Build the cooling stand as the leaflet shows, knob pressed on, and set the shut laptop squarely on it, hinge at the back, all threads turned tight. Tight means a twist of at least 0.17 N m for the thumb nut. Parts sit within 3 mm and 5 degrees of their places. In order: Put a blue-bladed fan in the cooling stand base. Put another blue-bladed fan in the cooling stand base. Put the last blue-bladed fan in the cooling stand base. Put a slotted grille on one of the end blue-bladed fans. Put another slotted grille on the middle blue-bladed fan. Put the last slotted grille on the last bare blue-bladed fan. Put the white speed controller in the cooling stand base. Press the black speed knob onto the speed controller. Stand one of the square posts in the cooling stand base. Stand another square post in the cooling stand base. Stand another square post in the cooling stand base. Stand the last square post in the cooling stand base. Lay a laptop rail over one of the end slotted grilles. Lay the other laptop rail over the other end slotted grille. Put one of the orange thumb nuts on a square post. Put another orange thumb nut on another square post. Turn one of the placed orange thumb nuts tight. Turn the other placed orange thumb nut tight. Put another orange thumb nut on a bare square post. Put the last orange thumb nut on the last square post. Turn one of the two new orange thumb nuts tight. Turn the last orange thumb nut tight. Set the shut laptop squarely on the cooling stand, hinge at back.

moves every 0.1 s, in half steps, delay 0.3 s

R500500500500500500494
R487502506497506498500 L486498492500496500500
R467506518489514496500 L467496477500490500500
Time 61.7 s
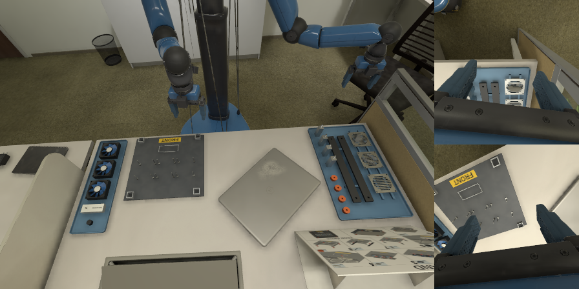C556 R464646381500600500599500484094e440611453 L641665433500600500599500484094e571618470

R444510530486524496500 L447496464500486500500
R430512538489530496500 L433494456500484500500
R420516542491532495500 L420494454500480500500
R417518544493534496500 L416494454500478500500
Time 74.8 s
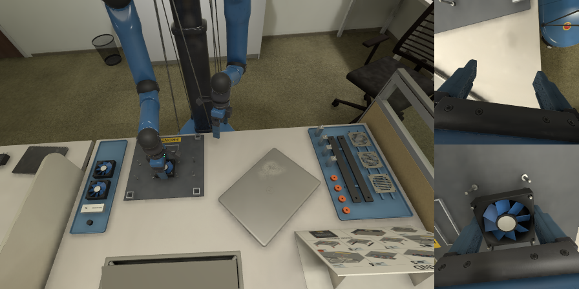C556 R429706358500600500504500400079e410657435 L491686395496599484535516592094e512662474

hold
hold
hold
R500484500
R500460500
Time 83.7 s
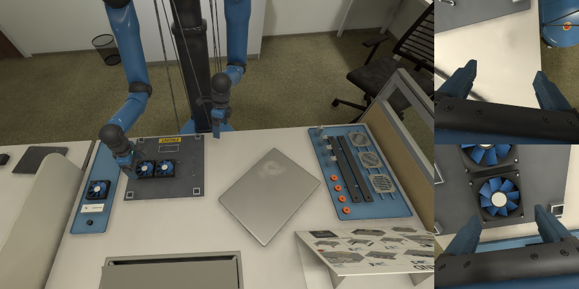C556 R399695354500600500505500400088e402656431 L491686395496599484535516592094e512662474

R417504464500502500500
R419504465
R422502464
R428502468
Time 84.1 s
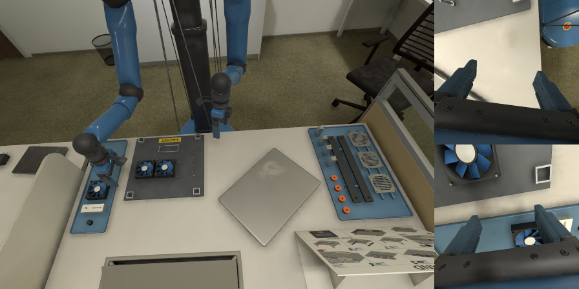C556 R380695345500600500505500400088e395651422 L491686395496599484535516592094e512662474

R442502476
R469500486
hold
R500498500
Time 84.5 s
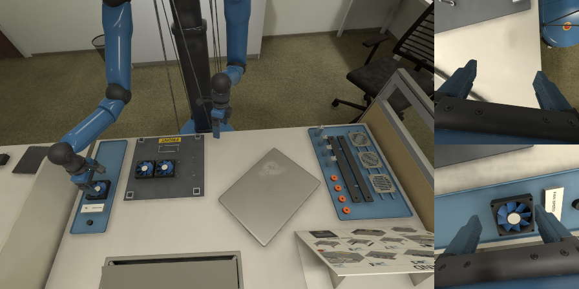C556 R362696337500600500504500400088e386644413 L491686395496599484535516592094e512662474

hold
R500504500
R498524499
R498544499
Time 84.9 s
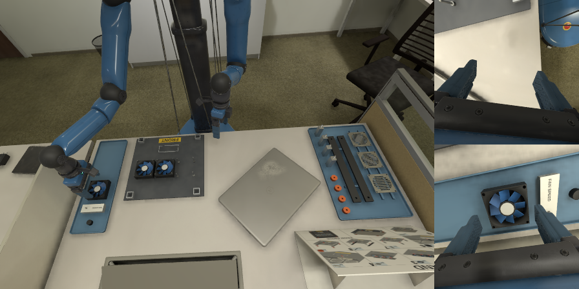C556 R358696336500600500504500400088e384642411 L491686395496599484535516592094e512662474

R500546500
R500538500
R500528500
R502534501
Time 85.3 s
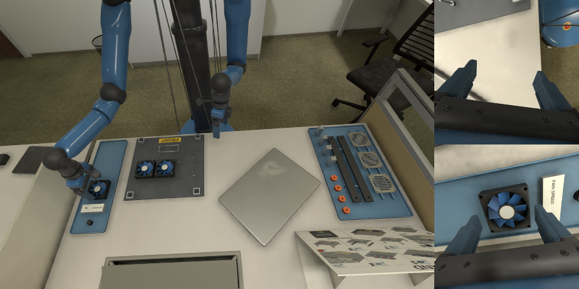C556 R358702335500600500504500400088e384642411 L491686395496599484535516592094e512662474

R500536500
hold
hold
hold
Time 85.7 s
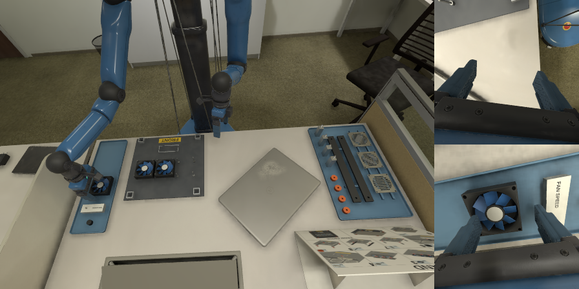C556 R358704335499600502504502400088e384640409 L491686396495599484535517592094e512662475

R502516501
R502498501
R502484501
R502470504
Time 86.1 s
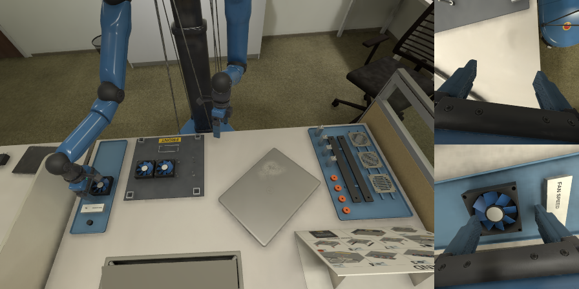C556 R358705335499600504504504400088e383639408 L491686396495599484535517592094e512662475

R507470516
R509478524
R507490520
R504498509
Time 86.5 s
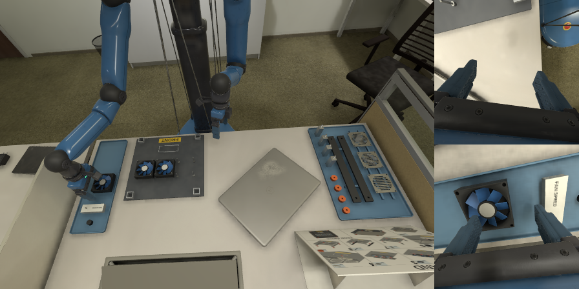C556 R358701336500600501504501400088e384642411 L491686395496599484535516592094e512662474

hold
R500500500
hold
hold
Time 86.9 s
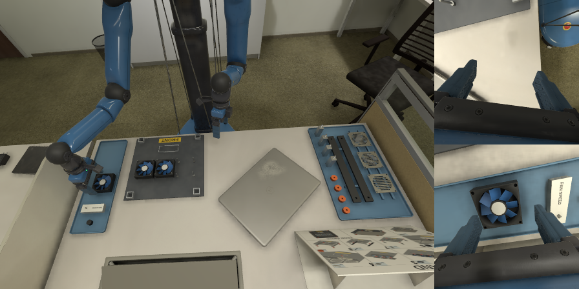C556 R360698340500600500504500400088e386645415 L491686395496599484535516592094e512662474

hold
R506496513
R511498525
R508518518
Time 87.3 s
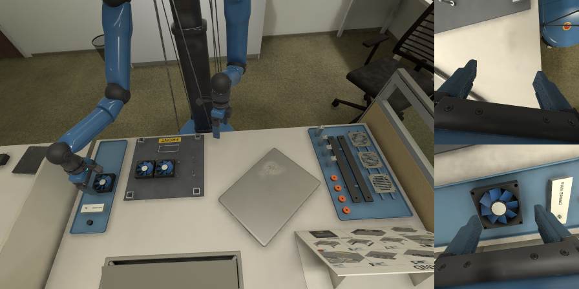C556 R360698340500600500504500400088e386645415 L491686395496599484535516592094e512662474

R503540506
R502542501
R500534500
R500524500
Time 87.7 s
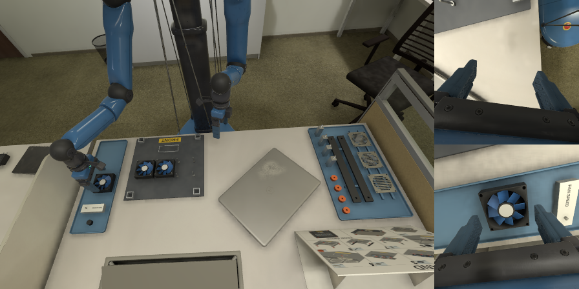C556 R361700343500600500504500400088e387648419 L491686395496599484535516592094e512662474

R500516500
hold
R500500500498500499500
hold
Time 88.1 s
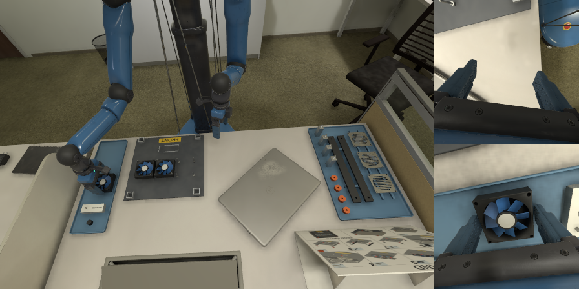C556 R361708343500600500504500400088e387648419 L491686395496599484535516592094e512662474

hold
R500500500500500500460
R500500500500500500460
R500500500500500500460
